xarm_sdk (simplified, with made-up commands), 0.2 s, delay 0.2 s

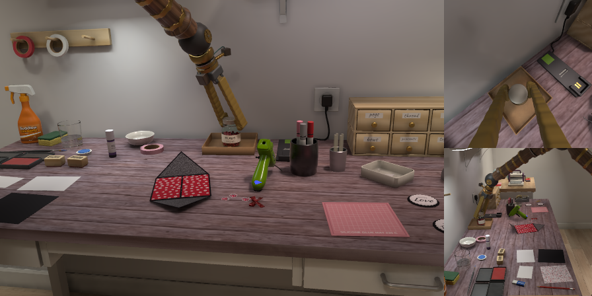R 1104 433 90, 46 10 -88, 22 -97 0, 53. Camera 347 -629 422, 53 79 -31, 82 -57 -5
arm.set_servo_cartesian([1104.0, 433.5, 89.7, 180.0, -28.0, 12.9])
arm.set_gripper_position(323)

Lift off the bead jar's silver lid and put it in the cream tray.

arm.set_servo_cartesian([1103.5, 433.7, 89.2, 180.0, -28.0, 12.9])
arm.set_gripper_position(414)
